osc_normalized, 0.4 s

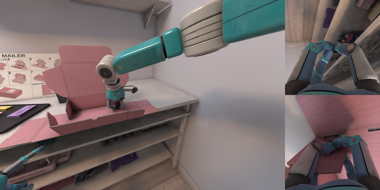R 607 -76 819, 37 -13 -92, -35 90 -27, 3, tips 0 3 118, 8 0 116, 0 19 119, -16 0 117. L 423 231 705, 51 -25 -83, 44 90 0, 4, tips 0 9 124, 9 0 123, 0 -9 123, -98 0 106. Base. Head -21 23. Camera 161 -33 1059, 86 -33 -39, -36 -93 0

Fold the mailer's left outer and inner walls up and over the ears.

[0.000, 0.000, 0.000, 0.000, 0.000, 0.000, 1.00, 0.000, 0.000, 0.000, 0.000, 0.000, 0.000, 0.000, 0.000, 0.000, 0.000, 0.000, 0.000, 0.146, 0.022, 0.219, 0.006, 0.021, -0.098, 0.95, 0.000, 0.000, 0.000, 0.000, 0.000, 0.000, 0.000, 0.000, 0.000, 0.000, 0.000, 0.000, 0.000, 0.000, 0.000, 0.000, 0.000]
